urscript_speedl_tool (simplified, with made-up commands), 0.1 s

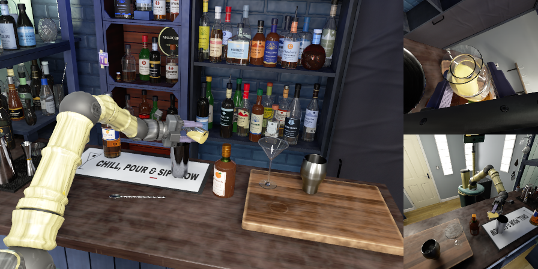R 1 486 1148, 93 15 34, 21 -97 -13, 53. Camera 1677, 2 40 92, 100 -4 0

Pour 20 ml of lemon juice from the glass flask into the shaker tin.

speedl(in_tool([0.009, 0.028, -0.007, -0.34, -0.01, -0.45]), a=5)
rq_move(156)
